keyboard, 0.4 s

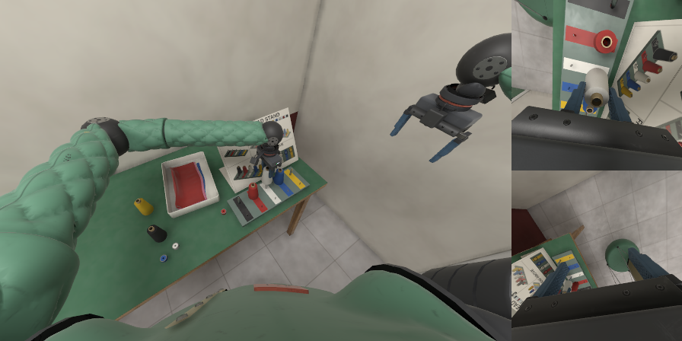R 450 333 372, 0 100 0, 43 0 -90, 110. L 50 595 486, 0 100 0, -55 0 84, 40. Base. Head -8 50. Camera 745, 0 77 64, 100 0 0

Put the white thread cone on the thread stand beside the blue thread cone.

L> f26 s1 x5
